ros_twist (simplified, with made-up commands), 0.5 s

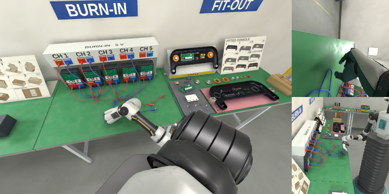R 475 -202 35, 72 -3 -70, 4 100 0, 17, tips 15 24 124, 15 69 126, 7 43 74, -10 41 65, -21 40 59. Base. Head -49 49. Camera 53 -63 688, 42 -50 -76, -75 -66 2

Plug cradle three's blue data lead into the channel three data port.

twist: {linear: {x: -0.001, y: 0.001, z: 0.029}, angular: {x: 0.00, y: 0.00, z: 0.00}}
gripper: {position: 0.016}
thumb: {thumb_x: 0.000, thumb_y: 0.000, thumb_z: 0.000}
index: {index_x: 0.000, index_y: 0.000, index_z: 0.000}
middle: {middle_x: 0.000, middle_y: 0.000, middle_z: 0.000}
ring: {ring_x: 0.000, ring_y: -0.002, ring_z: 0.000}
little: {little_x: 0.000, little_y: 0.000, little_z: 0.000}
cmd_vel: {linear: {x: 0.000, y: 0.000}, angular: {z: 0.000}}
head: {pan: 0.00, tilt: 0.00}
